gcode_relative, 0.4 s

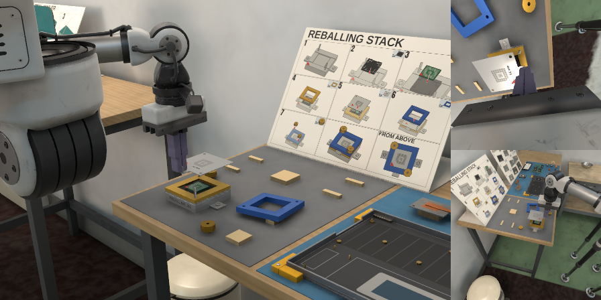R 484 296 87, 0 0 -100, -94 -34 0, 0. Base. Camera 189 -650 471, 36 87 -34, 92 -40 -5

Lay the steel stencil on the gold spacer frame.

G91 G1 X-12.7 Y-0.4 Z-11.7
